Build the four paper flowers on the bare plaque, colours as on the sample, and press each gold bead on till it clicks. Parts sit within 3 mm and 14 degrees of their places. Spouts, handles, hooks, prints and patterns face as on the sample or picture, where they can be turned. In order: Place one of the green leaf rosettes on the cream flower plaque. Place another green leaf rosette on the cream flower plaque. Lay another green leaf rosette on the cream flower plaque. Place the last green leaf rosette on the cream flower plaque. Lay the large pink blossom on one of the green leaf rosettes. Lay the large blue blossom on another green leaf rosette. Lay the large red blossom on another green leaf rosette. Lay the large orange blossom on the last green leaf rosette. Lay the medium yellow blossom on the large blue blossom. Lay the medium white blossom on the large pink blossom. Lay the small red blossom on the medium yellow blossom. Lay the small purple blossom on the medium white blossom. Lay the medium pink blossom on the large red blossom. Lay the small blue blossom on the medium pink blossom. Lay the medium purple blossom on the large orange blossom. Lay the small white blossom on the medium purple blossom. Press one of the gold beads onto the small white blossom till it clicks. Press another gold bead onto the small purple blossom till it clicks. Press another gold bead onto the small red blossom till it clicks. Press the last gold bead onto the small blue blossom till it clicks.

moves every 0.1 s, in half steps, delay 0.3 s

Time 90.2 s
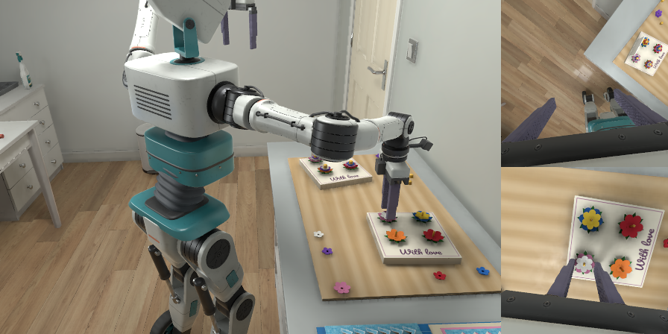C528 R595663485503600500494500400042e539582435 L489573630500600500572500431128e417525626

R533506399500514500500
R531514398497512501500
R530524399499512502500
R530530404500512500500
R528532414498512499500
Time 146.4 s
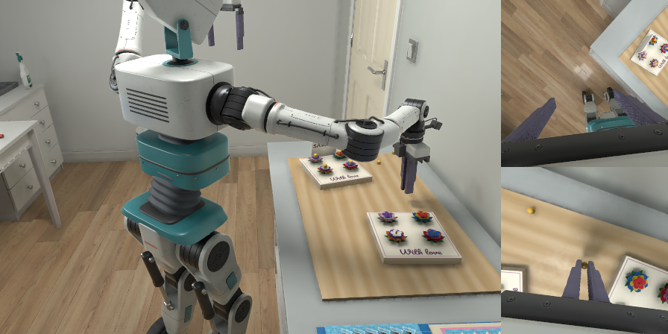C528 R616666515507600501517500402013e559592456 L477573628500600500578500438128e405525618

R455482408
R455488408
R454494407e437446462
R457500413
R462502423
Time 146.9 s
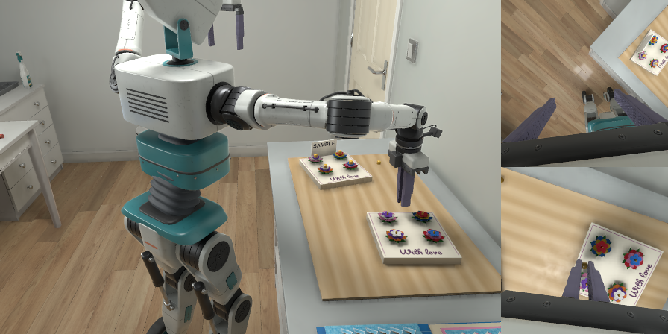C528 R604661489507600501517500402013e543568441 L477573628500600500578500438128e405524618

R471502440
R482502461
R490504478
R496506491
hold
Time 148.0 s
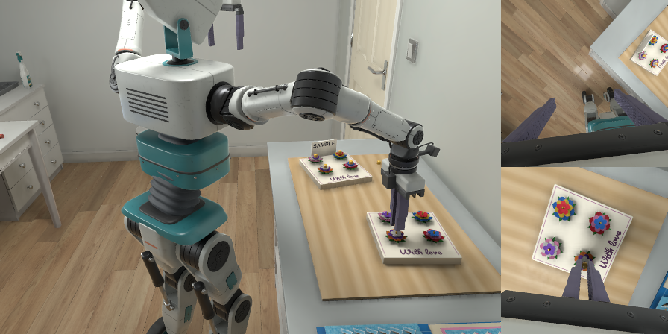C528 R593662466506600501517500402013e530560434 L477573628500600500578500438128e405524618

R500510500
R500512500
R500516500
R501516498
R503516499
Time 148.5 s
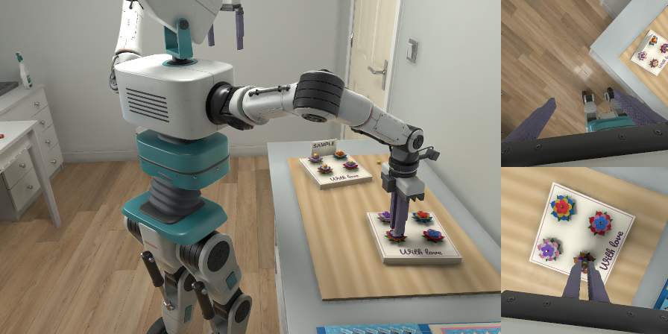C528 R593665466506600501517500402013e532561435 L476573628500600500578500438128e405524618

R503520499
R503522499
hold
hold
R503510499
R502502501
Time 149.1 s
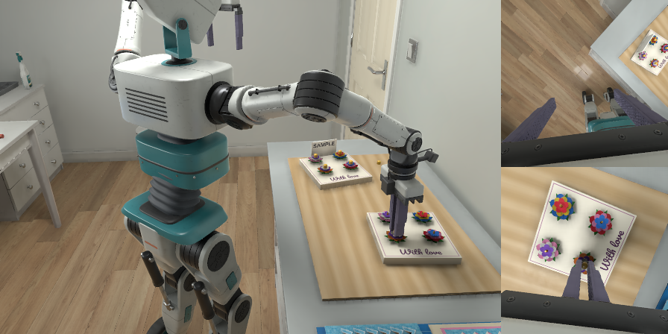C528 R593666466507600501517500401013e532561435 L476573628500600500578500438128e405524618

R502498501
hold
hold
hold
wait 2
R502500501500500500510
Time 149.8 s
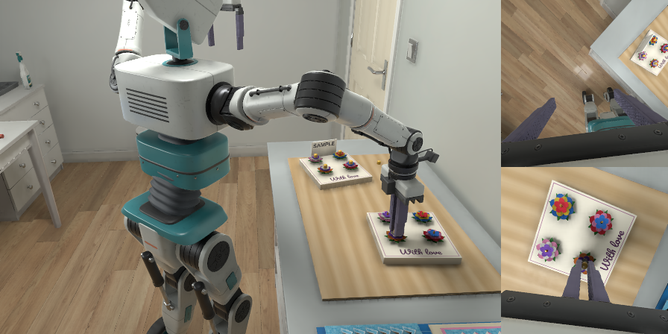C528 R593666466506600501517500402013e532561435 L477573628500600500578500438128e405524618

R502500501500500500508
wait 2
R498498499
R498486499
R501472505
R506474532500498500500
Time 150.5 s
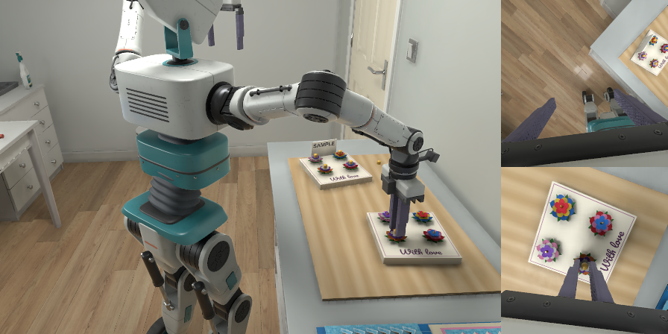C528 R593666466506600501517500402021e532561435 L477573628500600500578500438128e405524618

R511486563
R517498587501498498500e540530515
R520506598501498498500
R521508601501498498500
R522508600499498497500
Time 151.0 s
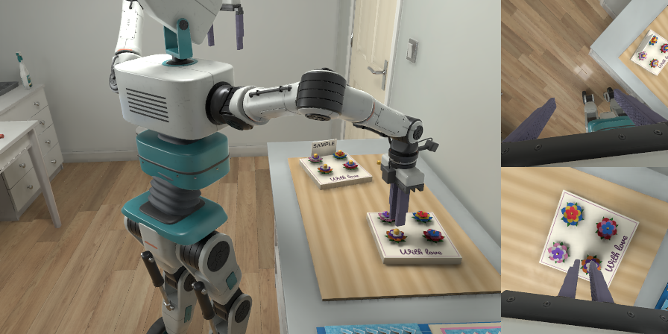C528 R595661476506600501518500402021e536563437 L477573628500600500578500438128e405524618

R522508600
R521510601501498498500
R521512601501496498500
R521510601
R521510601501498498500
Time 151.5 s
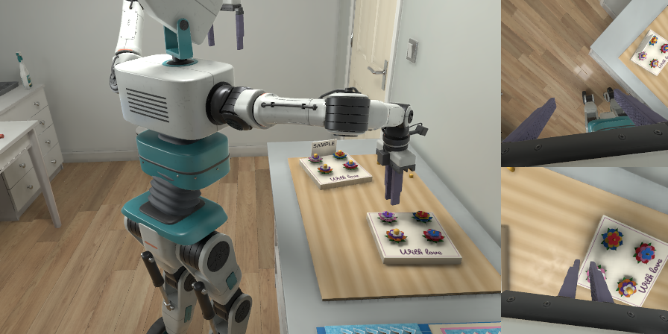C528 R601663504508600501520500402021e552579447 L477573628500600500578500438128e405524618

R521510601
R521510601501498498500e532562587
R521510601502496497500e529544595
R520508603e521538597
R520510603499498497500
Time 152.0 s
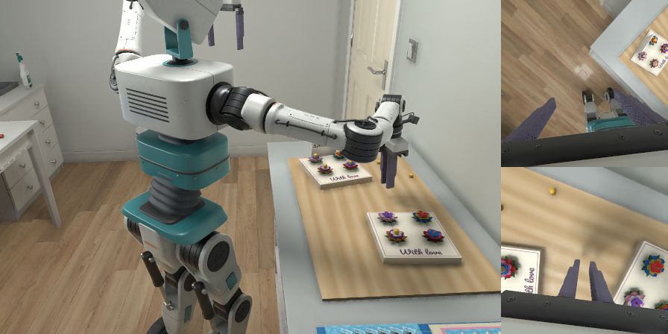C528 R606666532508600502522500403021e564602468 L477573628500600500578500438128e405524618

R521510601499498497500
R521510601502496497500
R522510600
R523510598502498497500
R519508589
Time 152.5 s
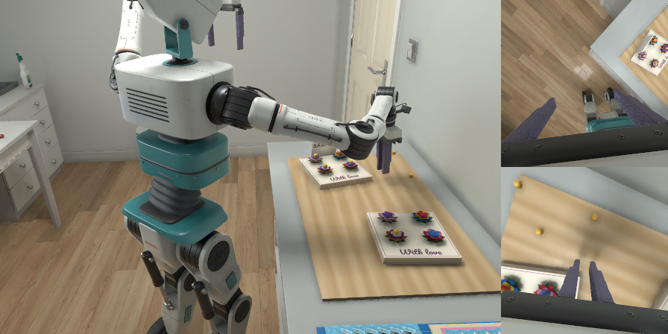C528 R612669561509600502525500403021e568609498 L477573628500600500578500438128e405524618

R517508576502498497500
R515506553
R509504531500498496500
R505506515
R502506504
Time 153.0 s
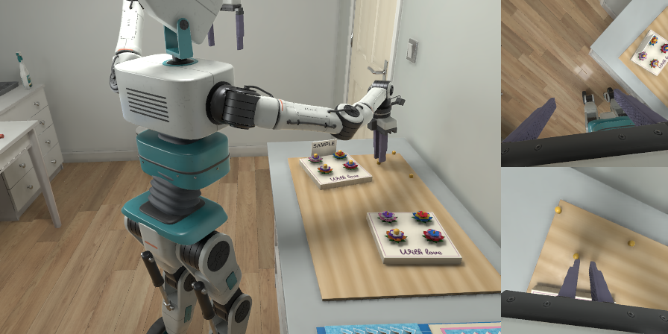C528 R617671585510599503527500404021e563606524 L477573628500600500578500438128e405524618

hold
hold
R500502500
hold
R500502500
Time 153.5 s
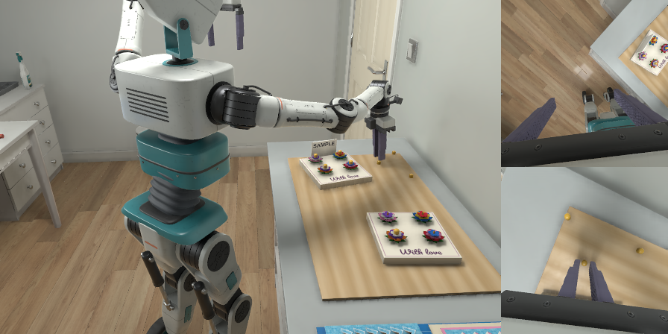C528 R617672587512599503528500404021e562605526 L477573628500600500578500438128e405524618

R500508500
R500516500
R500520500
R502518501
R502512501
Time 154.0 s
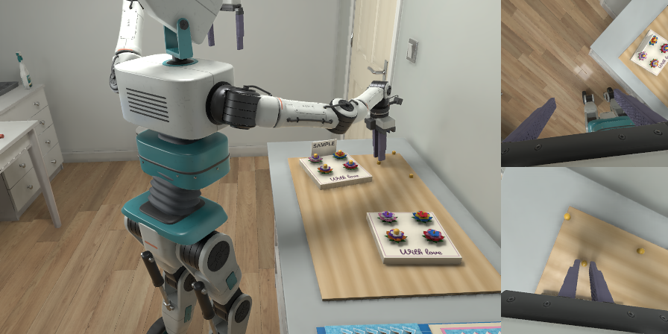C528 R617673587512599503528500404021e562606527 L477573628500600500578500438128e405524618

R500506500
hold
hold
R501500498500500500479
hold
